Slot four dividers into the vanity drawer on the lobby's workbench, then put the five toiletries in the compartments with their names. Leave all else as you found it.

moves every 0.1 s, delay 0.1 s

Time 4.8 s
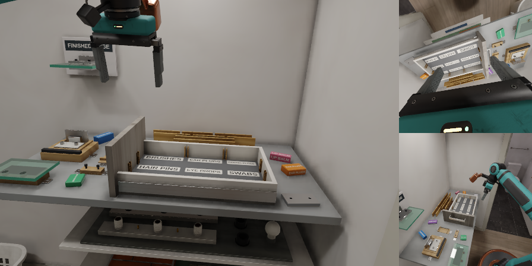C519 R461515386501596527401497516110

R493448448512502499500
R493448449512502499500
R493452452511502499500
R495458458510502499500
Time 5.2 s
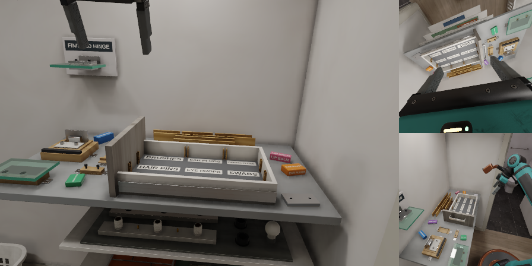C519 R459499370503591540402496517110

R496468467507501499500
R497477477505501499500
R499487487
hold
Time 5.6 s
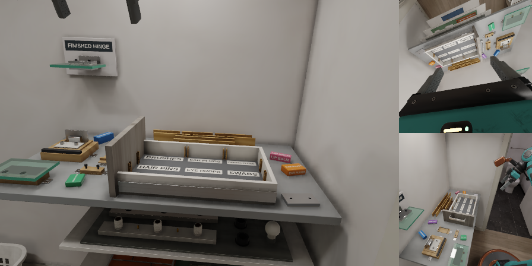C519 R458488360505587548402495518110

R500498497
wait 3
R500499498
R500499497
hold
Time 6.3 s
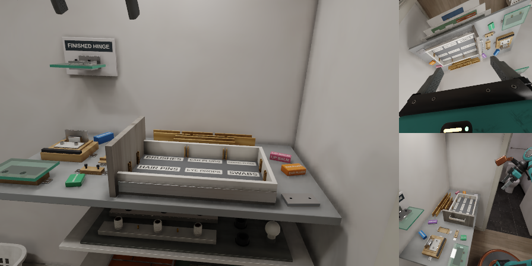C519 R458487359505587548402495518110

hold
hold
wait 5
R502501504500501500460
R505504512500504500460
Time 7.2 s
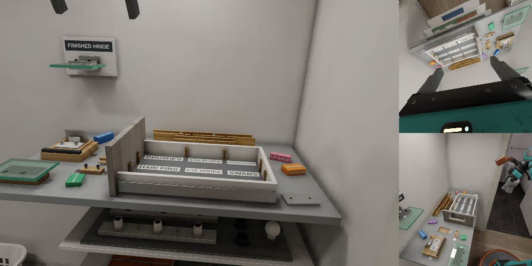C519 R458488359505587548402495519106

R510510525501508500460
R514516537501512500460
R518522550501515500476
R521526558500518499500
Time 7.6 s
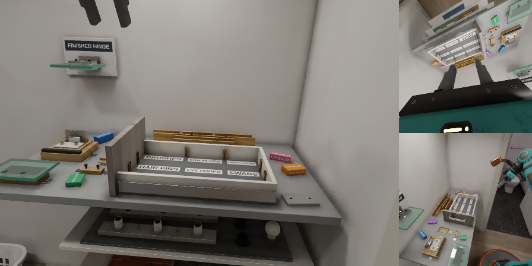C519 R461491367509587548404495528042

R523529564501519499500
R523530565501520498500
R523532565501520498500
R523533565501520498500
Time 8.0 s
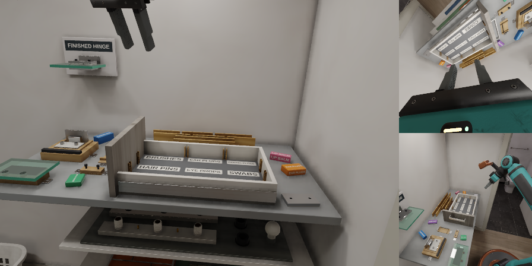C519 R470502390521587544414496550042

R522535565501519499500
R523536564501519499500
R522537563501519499500
R522537562500520498500
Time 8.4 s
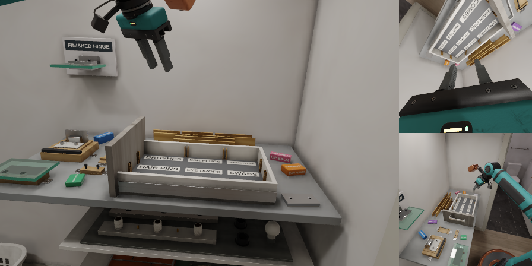C519 R477512409530587539425497566042

R521537562500519498500
R521538562500519499500
R521539561500519499500
R521539560501519499500
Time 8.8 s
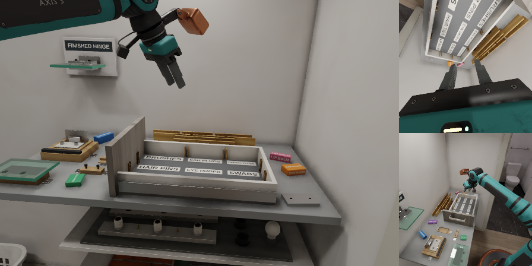C519 R484525429539587531441498581042

R520540559500518499500
R519540559500518499500
R519541558500518499500
R519542558500518498500
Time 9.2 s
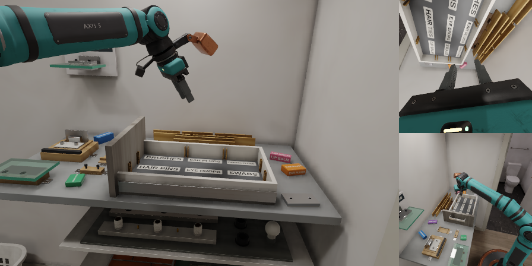C519 R492540451546587520462498592042

R519543558500518498500
R519543557500518499500
R518544557500518499500
R518544556499518499500
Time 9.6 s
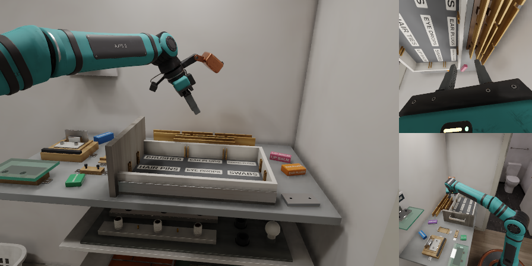C519 R499555470550586510482499598042

R517545555499517499500
R517545552499516499500
R515542545500514499500
R512537537500512500500
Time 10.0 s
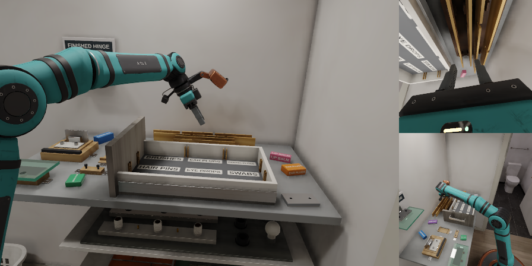C519 R504568486551586501498500600042

R507527525500508500500
R504518515500505500500
R501509506
R500503502
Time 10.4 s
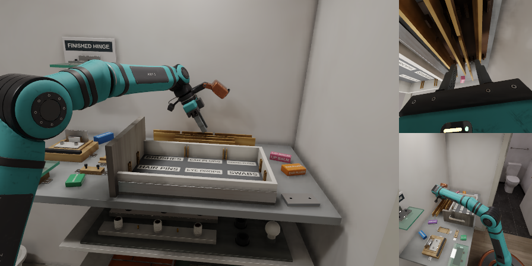C519 R507578495551586496508500600042

hold
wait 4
R499498499
R498497499
hold
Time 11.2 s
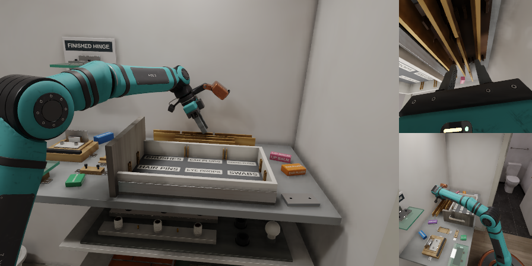C519 R507578495551586496508500600042

hold
hold
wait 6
R499499499500500500472
R499500500
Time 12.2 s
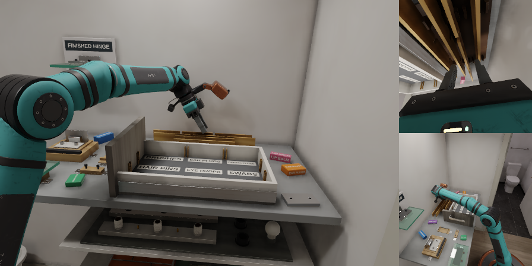C519 R507578495551586496508500600041

R499502500
R499504500
R499507499
R499509499
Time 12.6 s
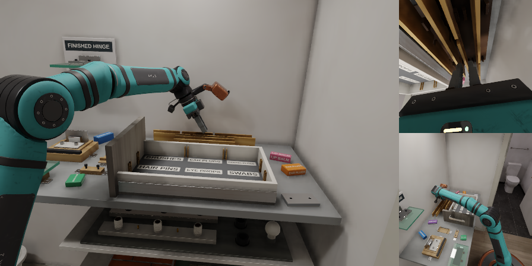C519 R507579495551586496508500600014

R499512499
R499513499
R499513500
R499512499
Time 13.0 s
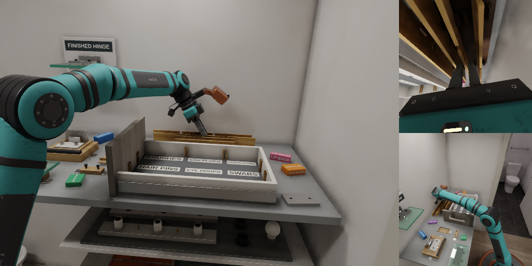C519 R507584495551586496508500600014

R499509499
R499506499
hold
hold
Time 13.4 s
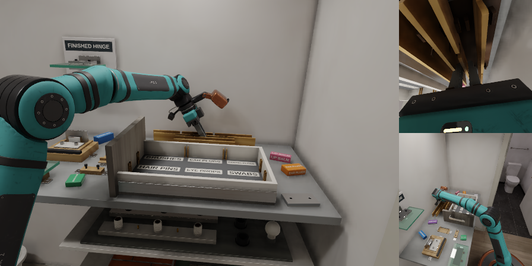C519 R507587495551586495508500600014

hold
R498499499500500499486
hold
hold
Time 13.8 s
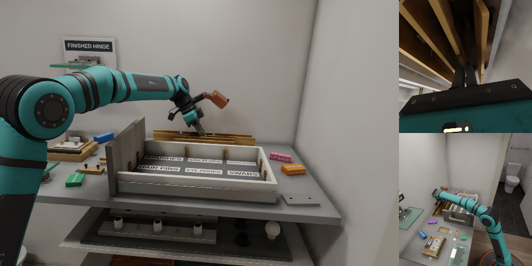C519 R507587495551586495508500600005

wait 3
R499495499
R499490499
R499482499
R499473499
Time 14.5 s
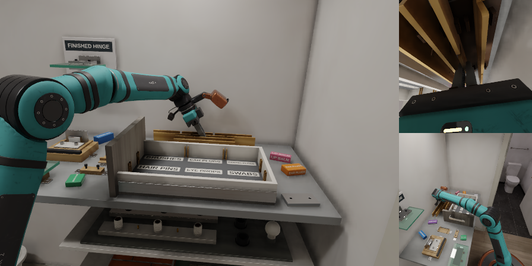C519 R507586495552585495508501600005

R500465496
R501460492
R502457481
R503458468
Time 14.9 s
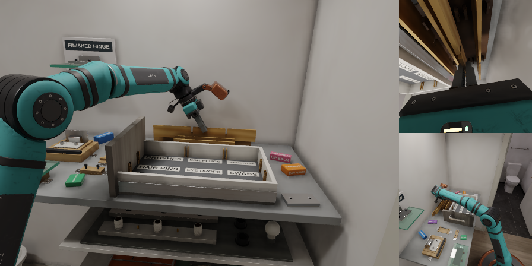C519 R507577495552586495508500600005

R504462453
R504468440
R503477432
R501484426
